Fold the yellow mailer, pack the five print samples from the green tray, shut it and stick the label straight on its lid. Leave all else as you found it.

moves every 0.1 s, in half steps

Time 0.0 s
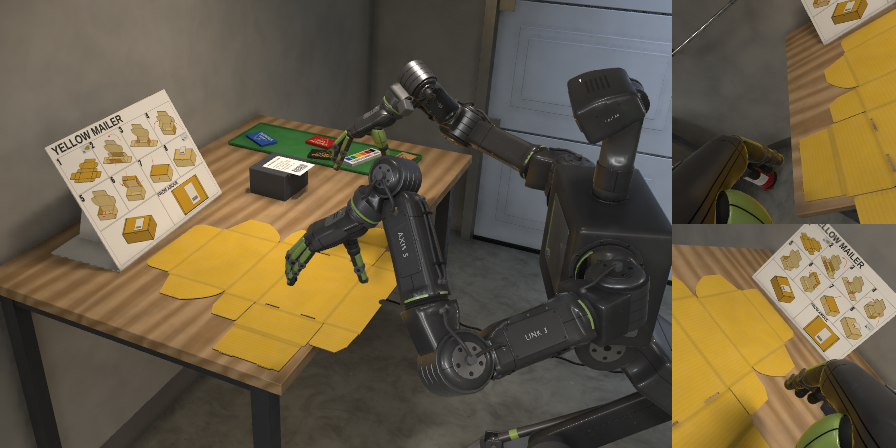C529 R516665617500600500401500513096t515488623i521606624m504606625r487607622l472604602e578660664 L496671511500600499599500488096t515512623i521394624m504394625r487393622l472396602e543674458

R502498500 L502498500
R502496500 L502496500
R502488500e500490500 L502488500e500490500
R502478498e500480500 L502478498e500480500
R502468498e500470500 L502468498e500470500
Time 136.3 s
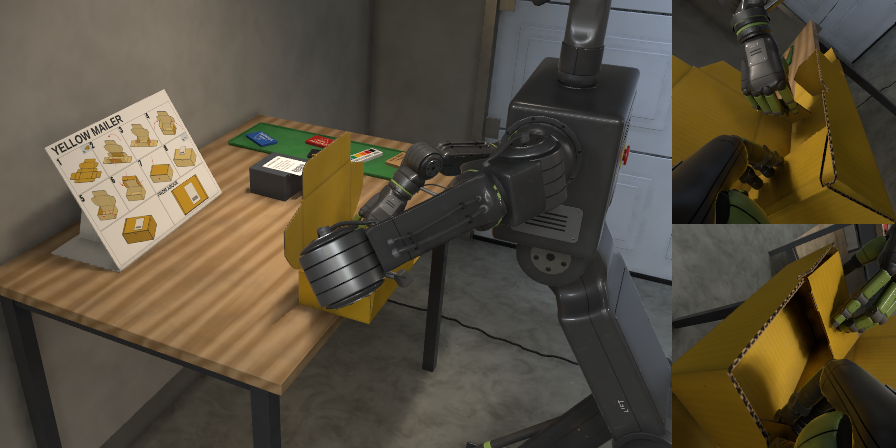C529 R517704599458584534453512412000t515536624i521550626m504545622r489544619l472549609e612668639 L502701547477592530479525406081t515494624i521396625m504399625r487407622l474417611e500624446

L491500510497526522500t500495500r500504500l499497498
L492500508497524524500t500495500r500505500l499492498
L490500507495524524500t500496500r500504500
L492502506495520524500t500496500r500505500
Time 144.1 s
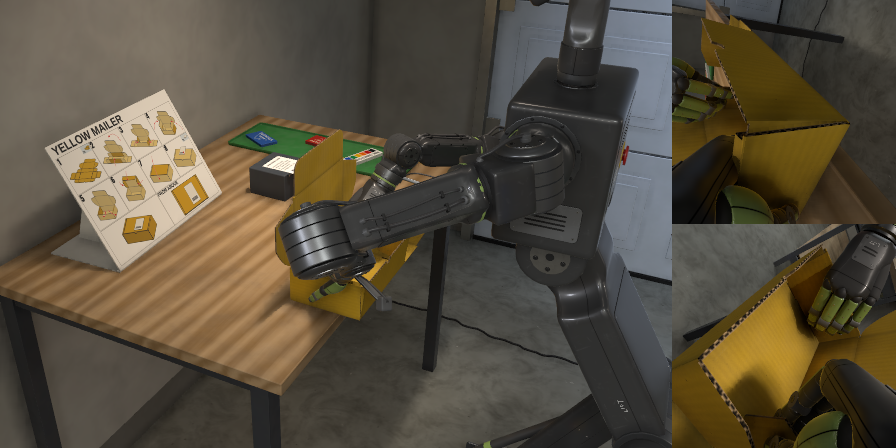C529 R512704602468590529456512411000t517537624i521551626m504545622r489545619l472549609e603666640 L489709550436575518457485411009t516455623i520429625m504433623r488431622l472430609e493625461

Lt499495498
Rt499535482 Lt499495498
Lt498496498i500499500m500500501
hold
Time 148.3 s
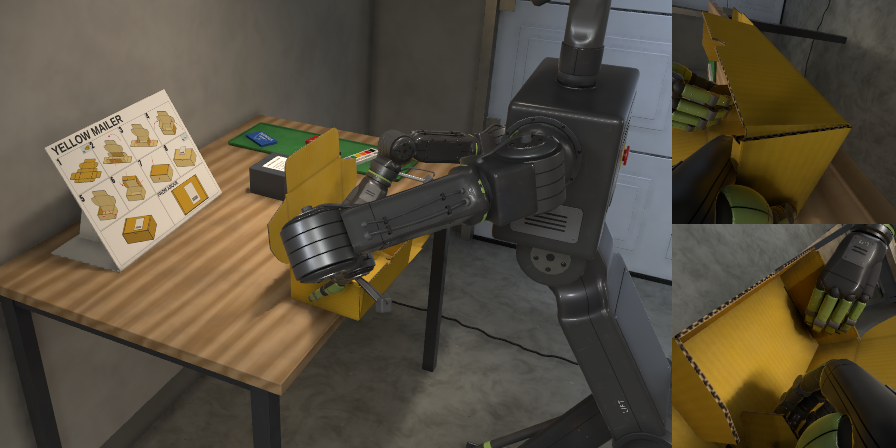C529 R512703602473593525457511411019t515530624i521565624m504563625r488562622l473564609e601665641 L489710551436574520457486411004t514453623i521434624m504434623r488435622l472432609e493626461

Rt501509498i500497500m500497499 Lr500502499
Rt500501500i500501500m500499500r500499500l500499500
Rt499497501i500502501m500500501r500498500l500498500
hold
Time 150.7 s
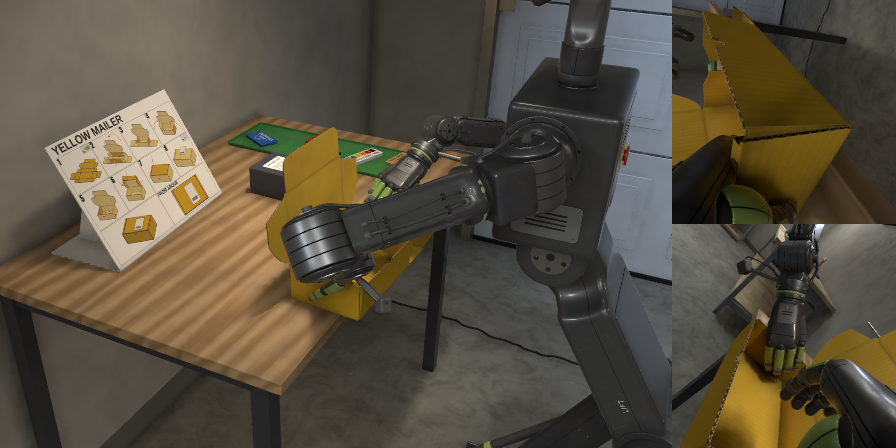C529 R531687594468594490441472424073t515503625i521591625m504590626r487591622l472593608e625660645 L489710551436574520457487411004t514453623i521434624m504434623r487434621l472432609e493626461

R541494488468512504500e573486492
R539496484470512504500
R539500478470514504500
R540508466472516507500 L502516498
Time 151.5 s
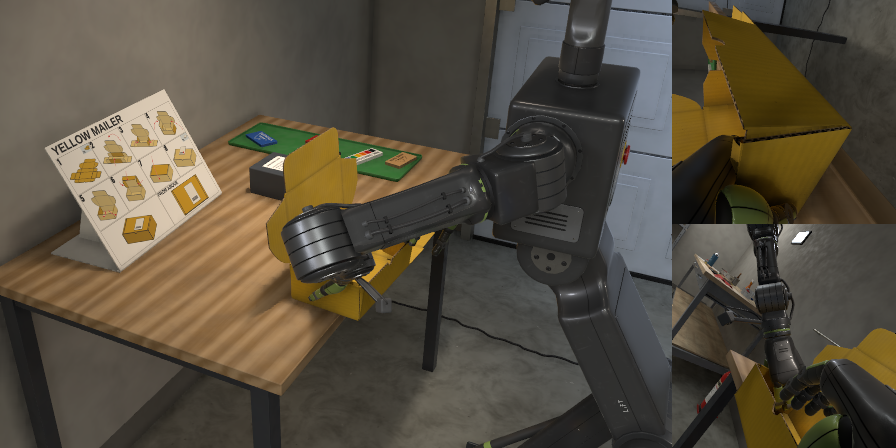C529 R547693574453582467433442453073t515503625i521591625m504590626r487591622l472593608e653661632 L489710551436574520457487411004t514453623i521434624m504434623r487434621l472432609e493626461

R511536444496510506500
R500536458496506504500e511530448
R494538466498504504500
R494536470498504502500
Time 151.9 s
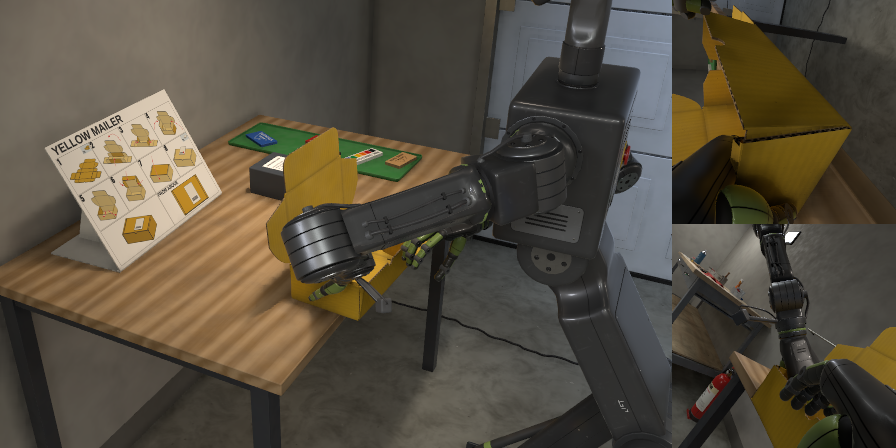C529 R547701565448579467433439458073t515503625i521591625m504590626r487591622l472593608e656668619 L489710551436574520457487411004t514452623i521434624m504434623r487434621l472432609e493626461

R493532472498504502500 L502518498
R493526478500504502500
R497514490
hold
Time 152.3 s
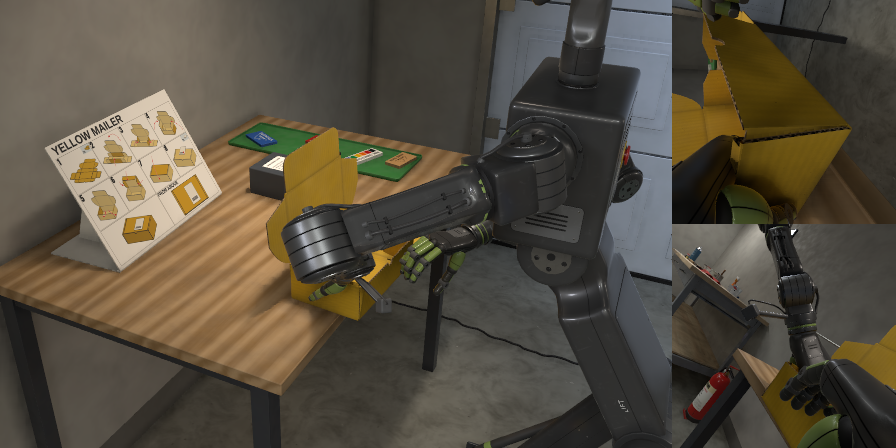C529 R546706561447578468433438460073t515503625i521591625m504590626r487591622l472593608e655671614 L489710551436574520457487411004t514452623i521434624m504434623r487434621l472432609e493626461

hold
R498498502
R492498500500502500500
R482496497500508500500
R476498499500510498500
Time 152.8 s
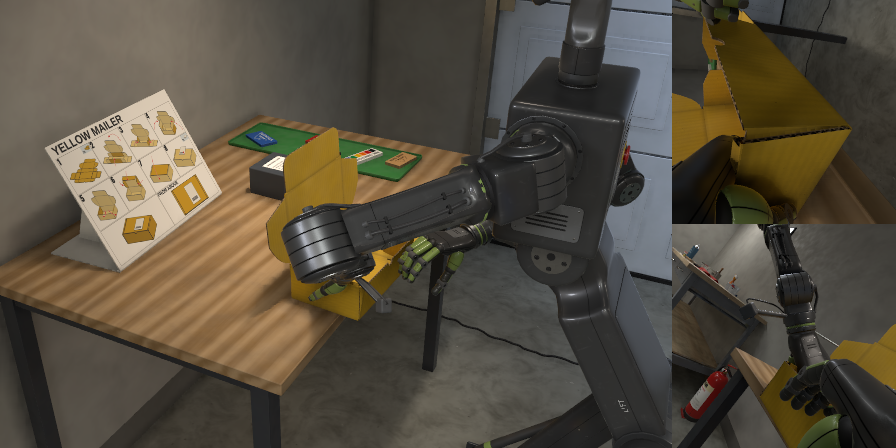C529 R544706561446578470432438462073t515503625i521591625m504590626r487591622l472593608e656673610 L489710551436574520457487411004t514453623i521434624m504434623r487434621l472432609e493626461

R476498505
R484498507500504500500
R490500507
R496500504
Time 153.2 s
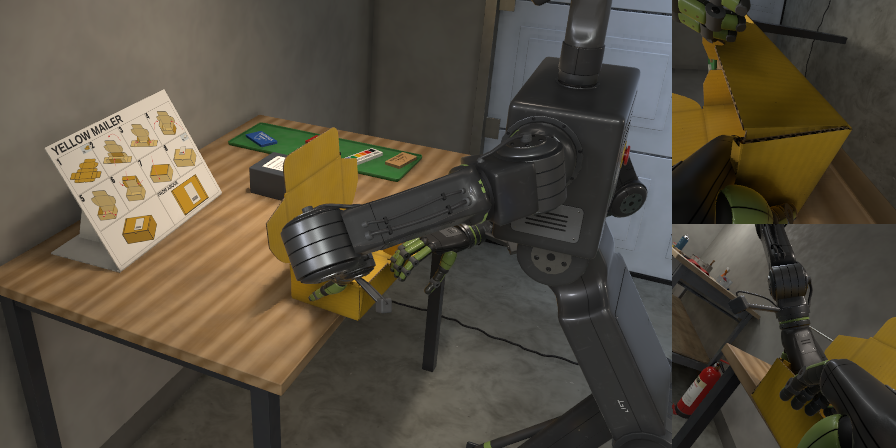C529 R541705561445579472430438464073t515503625i521591625m504590626r487591622l473593608e655676605 L489710551436574520457487411004t514452623i521434624m504434623r487434621l472432609e493626461

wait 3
Rl499499500
hold
R496500502
Rl498502500
hold
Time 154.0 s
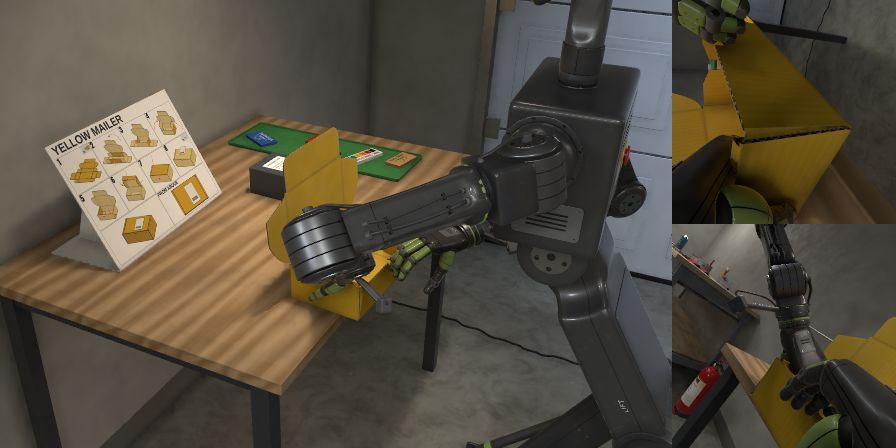C529 R540705562445579472430438464073t515503625i521591625m504590626r487591622l473593607e655676605 L489710551436574520457487411004t514452623i521434624m504434623r487434621l472432609e493626461

Rl498500500
Rl499496501
R496500504
R494500506l499499500
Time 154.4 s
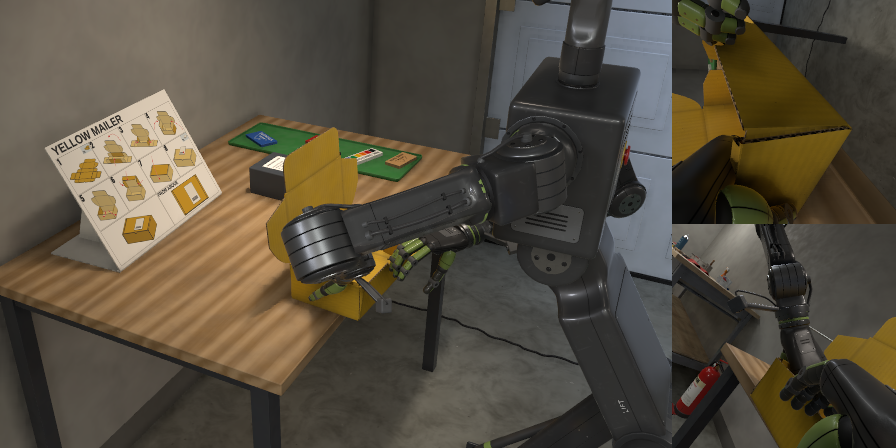C529 R540705562445579472430438464073t515503625i521591625m504590626r487591622l472593608e654676605 L489710551436574520457487411004t514452623i521434624m504434623r487434621l472432609e493626461

R492500506
Rl499496501
R498500502l499498501
R500502502l500493502
Rr500501500l499496501
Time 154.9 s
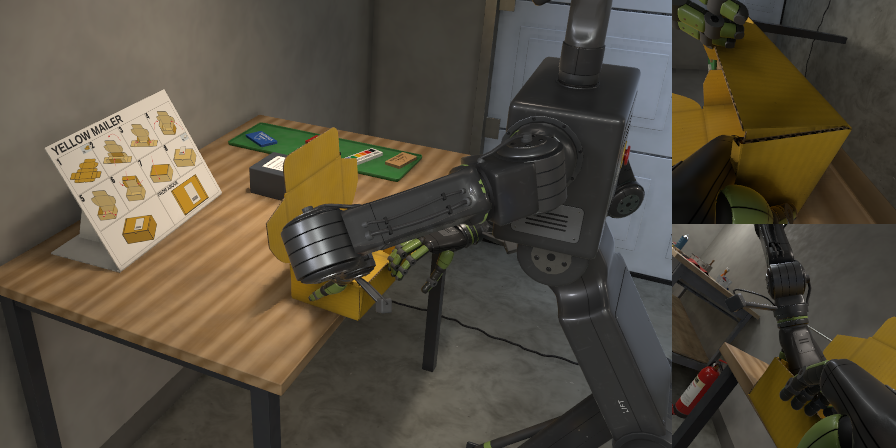C529 R539705562445578472430438464073t515503625i521591625m504590626r488591622l473592608e654676605 L489710551436574520457487411004t514452623i521434624m504434623r487434621l472432609e493626461

Rl499494502
Rl499491503
Rl499493502
R498504504498500498500l499491502
R498506506l499490502
Rr499502500l498492502
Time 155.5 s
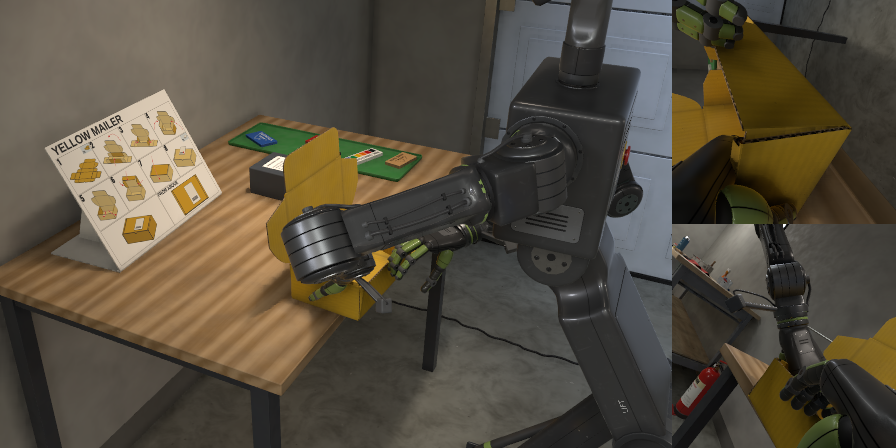C529 R539705562445578472431438463073t515503625i521591625m504590626r488590622l474589608e653676606 L489710551436574520457487411004t514452623i521434624m504434623r487434621l472432609e493626461

hold
hold
R512504499
R521502489
R513506479l497492502
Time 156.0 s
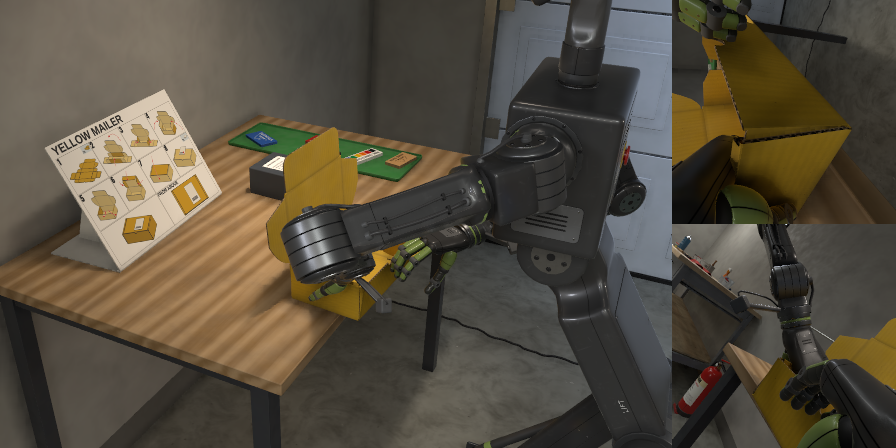C529 R541705561445579472430439463073t515503625i521591625m504590626r487592622l473585610e656675605 L489710551436574520457487411004t514452623i521434624m504434623r487434621l472432609e493626461

R496508468r500499500l500506499
R484512463l501510498
R478512467
R479510479l500505499
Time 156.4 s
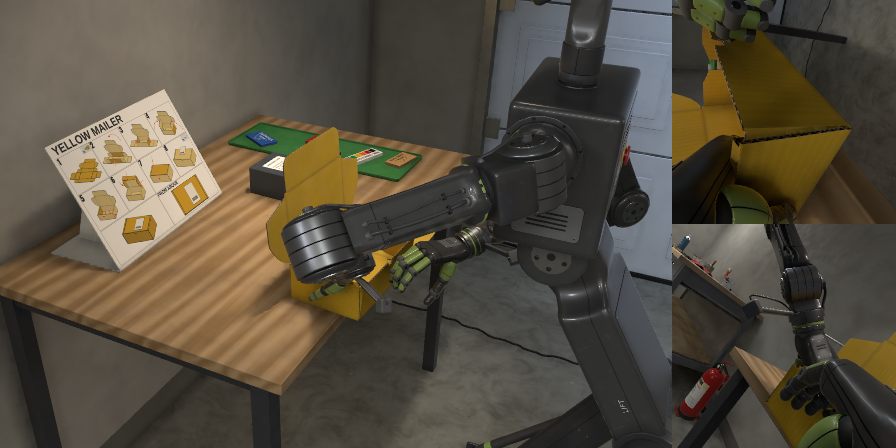C529 R539708554445579471430438464073t515503625i521591625m504590626r487591622l473591608e654678597 L489710551436574520457487411004t514452623i521434624m504434623r487434621l472432609e493626461

R480506491e485512479
R482502503e487510487
R483500509e486508499
R490500507
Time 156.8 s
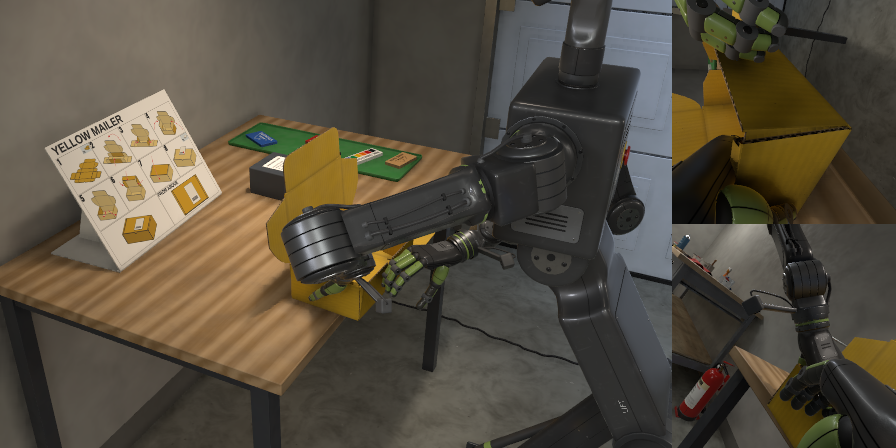C529 R536709553445579471430438464073t515503625i521591625m504590626r487591622l474591609e650681594 L489710551436574520457487411004t514452623i521434624m504434623r487434621l472432609e493626461

hold
Rl497503499
hold
Rl496504499
L502522498
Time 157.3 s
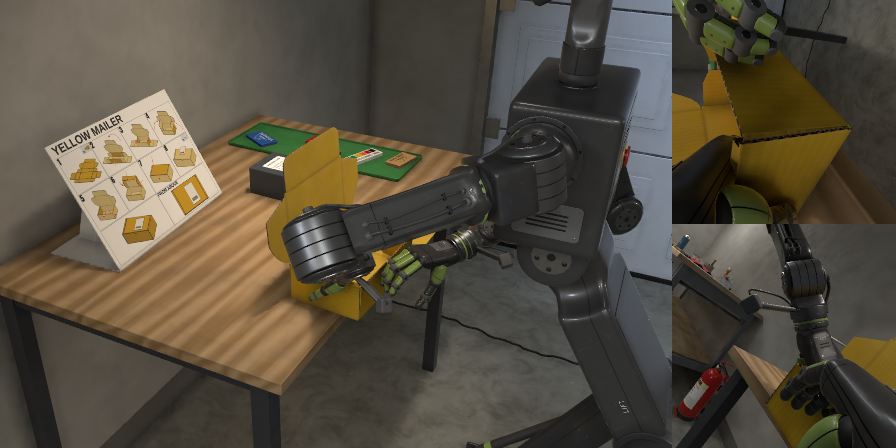C529 R535709553445579471430438464073t515503625i521591625m504590626r487591622l474591608e650681595 L489710551436574520457487411004t514452623i521434624m504434623r487434621l472432609e493626461

Rl496504499 L502526498
L502528498
Rl497503499 L502530498
hold
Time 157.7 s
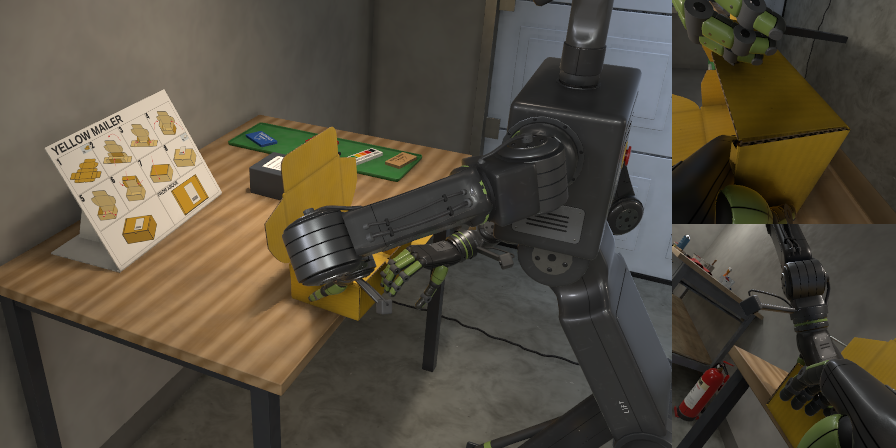C529 R536709553445579471430438464073t515503625i521591625m504590626r487591622l472593608e650681595 L489710551436574520457487411004t513453623i521434624m504434623r487434621l472432609e493627461

L500530498
hold
L500532498
hold
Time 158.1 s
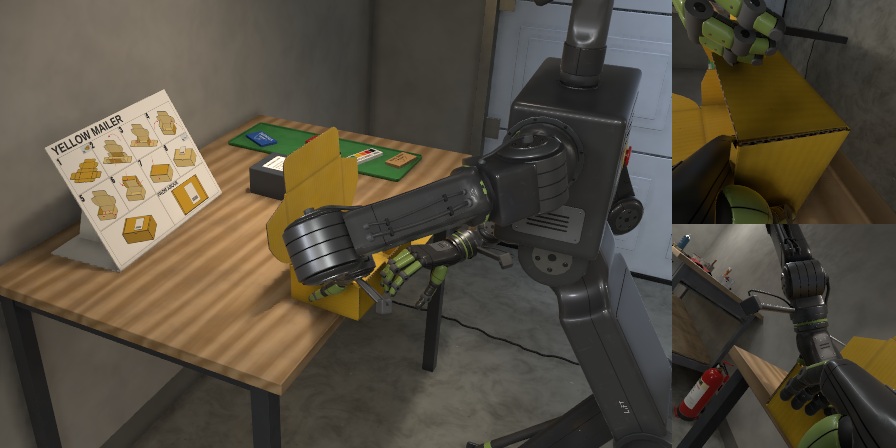C529 R535709553445579471430438464073t515503625i521591625m504590626r487591622l472594608e650681595 L489710551436574520457487411004t513453623i521434624m504434623r487434621l472432609e493626461

L500530498
Rl498501499
hold
Rl498500500
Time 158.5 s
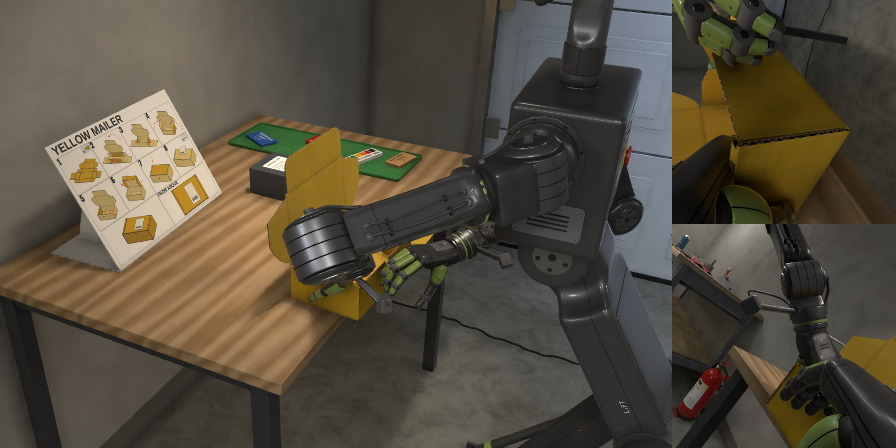C529 R535709553445579471430438464073t515503625i521591625m504590626r487591622l472594607e650681595 L490710551436575520457487411004t513453623i521434624m504434623r487434621l472432609e493626461

Rl498505498
R500500502l498500500 L500528498
R516500497l498502499 L500522498500498502500
R532500496500502500500l499498501 L498516498500492502500
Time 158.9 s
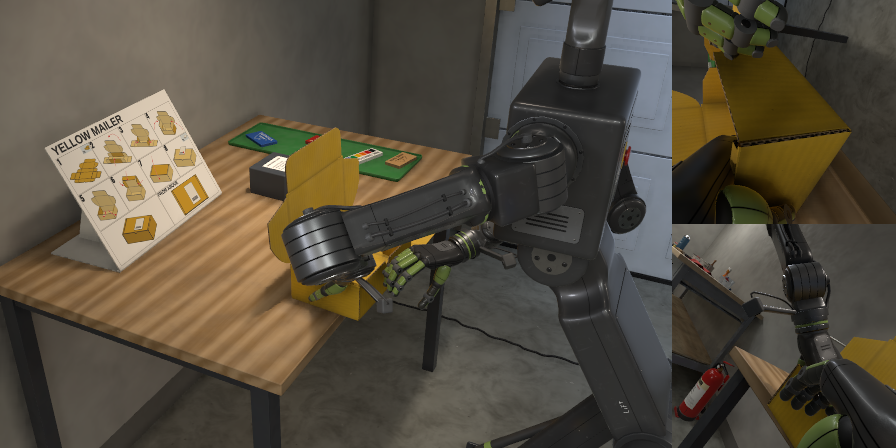C529 R538709553445579471430438464073t515503625i521591625m504590626r487591622l470595607e651680595 L490710551436575519459487410004t513452623i521434624m504434623r487434621l472432609e493626461

R541500526500512502500l501499501 L498514498500492502500
R543500562500520502500l502499501
R542500582500524502500l502499501
R539500588498526504500
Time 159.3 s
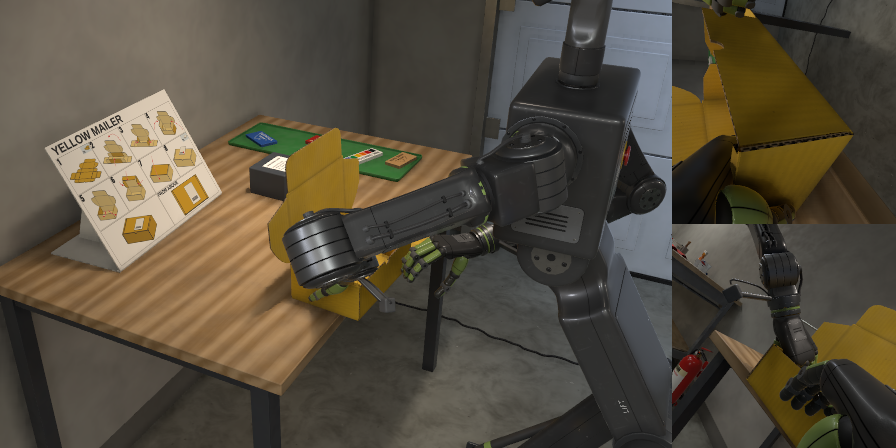C529 R547708566440577480427437475073t515503625i521591625m504590626r487591622l472593608e663672601 L490710551435574517461487409004t513452623i521434624m504433624r487433622l472432609e494628461

R539502590498526504500
R539502590500526504500
R539502590500526504500e528444548
R537504590500526504500e522446543
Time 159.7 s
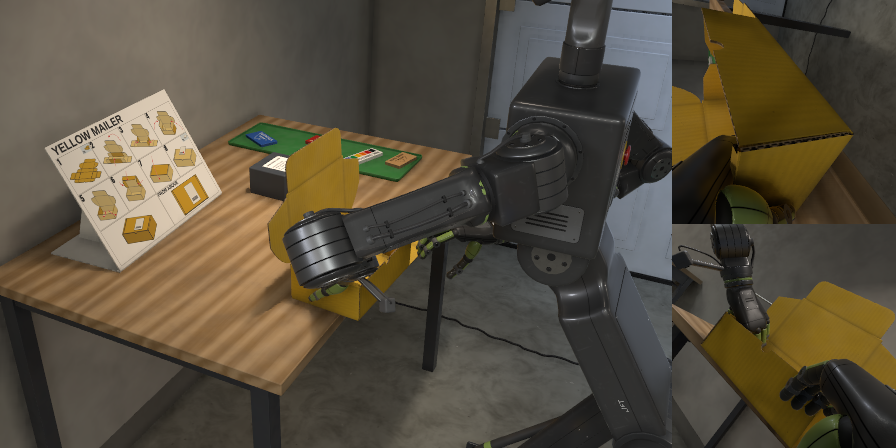C529 R556708586434575491426434490073t515503625i521591625m504590626r487591622l473593608e670659614 L490710551435574517461487409004t513452623i521434624m504433624r487433622l472432609e494628461

R537510590500526504500e514452541
R535518588500526506500
R535524590500524508500
R533526588501522510500
